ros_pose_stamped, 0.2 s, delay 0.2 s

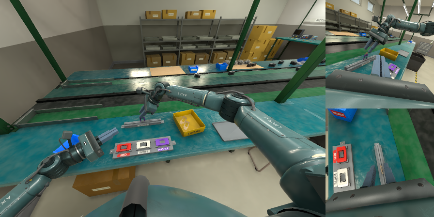R 589 23 107, 14 57 -81, 99 -2 16, 24. L 442 137 153, 55 -83 -1, -83 -55 0, 2. Base. Head -10 40. Camera 113 -15 533, 75 -14 -64, -18 -98 0
right_pose: {position: {x: 0.5889, y: 0.0226, z: 0.1070}, orientation: {x: -0.663, y: -0.681, z: -0.268, w: 0.155}}
right_gripper: {position: 0.0241}
left_pose: {position: {x: 0.4419, y: 0.1368, z: 0.1527}, orientation: {x: 0.626, y: -0.336, z: 0.620, w: 0.332}}
left_gripper: {position: 0.0020}
base: {forward: 0.0000, left: 0.0000, turn_left: 0.000}
head: {pan: -0.181, tilt: 0.699}

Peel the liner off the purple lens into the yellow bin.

right_pose: {position: {x: 0.5917, y: 0.0233, z: 0.0934}, orientation: {x: -0.663, y: -0.681, z: -0.268, w: 0.155}}
right_gripper: {position: 0.0132}
left_pose: {position: {x: 0.4419, y: 0.1367, z: 0.1523}, orientation: {x: 0.626, y: -0.337, z: 0.620, w: 0.332}}
left_gripper: {position: 0.0370}
base: {forward: -0.0002, left: -0.0002, turn_left: 0.000}
